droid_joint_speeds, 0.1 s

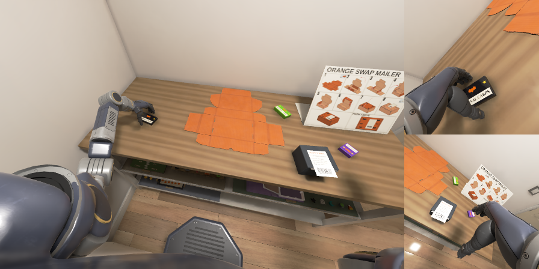R joints 95 74 -43 99 82 -101 -7, 354 -492 303, 0 0 -100, 100 0 0, 96, tips 15 -12 123, 21 106 124, 4 106 125, -13 107 122, -28 104 102. L joints 49 49 -36 53 51 -65 -40, 606 436 17, 3 -1 -100, -97 26 -3, 86, tips 15 4 125, 21 -97 126, 4 -97 125, -12 -98 122, -28 -96 106. Torso joints 560. Base. Head 12 53. Camera 106 15 613, 59 12 -80, 20 -98 0

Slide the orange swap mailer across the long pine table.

[0.00, 0.00, 0.00, 0.00, 0.00, 0.00, 0.00, 0.00, 0.000, 0.000, 0.000, 0.000, 0.000, 0.000, 0.000, 0.000, 0.000, 0.000, 0.000, 0.000, 0.000, 0.000, 0.000, 0.04, 0.17, 0.05, 0.29, -0.03, -0.36, 0.25, 0.10, 0.000, 0.000, 0.000, 0.000, 0.000, 0.000, 0.000, 0.000, 0.000, 0.000, 0.000, 0.000, 0.002, -0.016, -0.003, -0.001, 0.000, 0.000, 0.00, 0.00, 0.00]
